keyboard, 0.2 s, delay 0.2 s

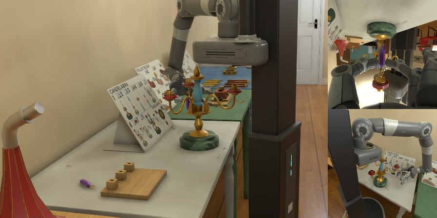R 88 422 1882, 19 36 -91, 98 -1 20, 15, tips 0 -22 158, 30 107 170, 0 16 161, -30 107 170. Base. Camera 1374, -1 24 97, 100 5 0

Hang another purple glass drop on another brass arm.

> a1 r1 w2 z17 thumb 0 1 0 index 0 5 -4 ring 0 4 -4
